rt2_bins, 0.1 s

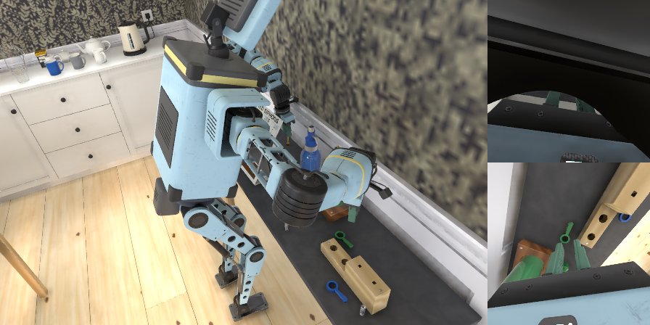R 296 -464 143, 0 -1 -100, -78 -62 1, 20. L 411 153 74, 15 1 -99, -1 -100 -1, 25. Base. Camera -232 -1027 941, 26 75 -61, 91 -40 -11

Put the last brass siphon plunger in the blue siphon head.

0 128 128 128 128 128 128 208 128 128 125 128 128 128 196 128 128 128
